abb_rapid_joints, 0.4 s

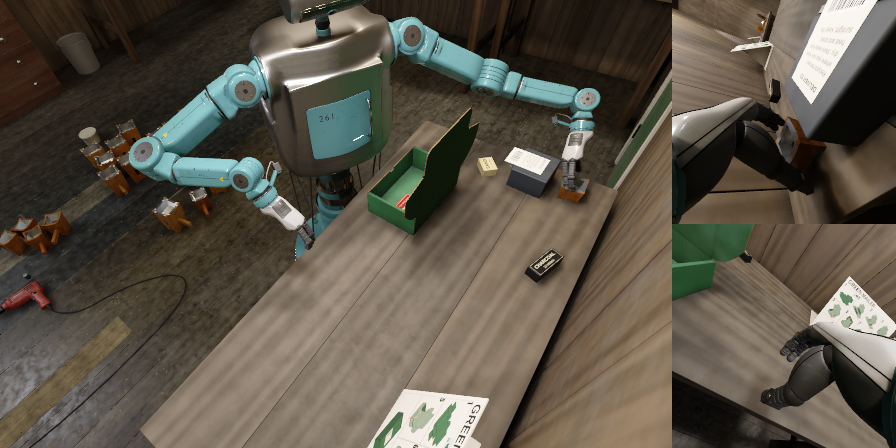R joints 22 72 -29 138 52 -59 35, 386 -237 932, -1 9 -100, 91 42 3, 62, tips 15 8 124, 21 85 125, 4 85 125. L joints 35 52 9 40 88 -76 -115, 494 607 860, 43 12 -90, -52 85 -13, 94, tips 15 8 124, 21 -101 126, 4 -102 126. Torso joints 310. Base. Camera 1053 -321 1804, -59 17 -79, 38 92 -9
T_ROB_R: MoveAbsJ [22.1,71.9,-29.3,138.3,51.5,-58.8,35.0], vmax, fine, tool0;
T_ROB_R: g_MoveTo 62.1;
T_ROB_R: Set_thumb [15.1,8.3,124.4];
T_ROB_R: Set_index [20.9,85.5,125.3];
T_ROB_R: Set_middle [3.8,85.3,125.3];
T_ROB_L: MoveAbsJ [35.3,52.2,9.0,39.9,87.6,-76.5,-115.2], vmax, fine, tool0;
T_ROB_L: g_MoveTo 94.1;
T_ROB_L: Set_thumb [15.4,7.6,124.3];
T_ROB_L: Set_index [20.6,-100.7,125.6];
T_ROB_L: Set_middle [4.0,-102.2,125.5];
Set_torso [309.7];
Set_base [0.0,0.0,0.0];

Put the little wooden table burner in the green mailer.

T_ROB_R: MoveAbsJ [22.1,71.9,-29.3,138.3,51.6,-58.8,35.0], vmax, fine, tool0;
T_ROB_R: g_MoveTo 62.6;
T_ROB_R: Set_thumb [15.1,8.0,124.4];
T_ROB_R: Set_index [20.9,85.7,125.3];
T_ROB_R: Set_middle [3.8,85.1,125.3];
T_ROB_L: MoveAbsJ [43.2,50.0,5.7,29.2,85.0,-75.2,-121.3], vmax, fine, tool0;
T_ROB_L: g_MoveTo 83.1;
T_ROB_L: Set_thumb [15.5,-1.4,126.1];
T_ROB_L: Set_index [20.7,-95.9,126.8];
T_ROB_L: Set_middle [3.9,-99.9,125.6];
Set_base [0.0,-0.1,0.0];
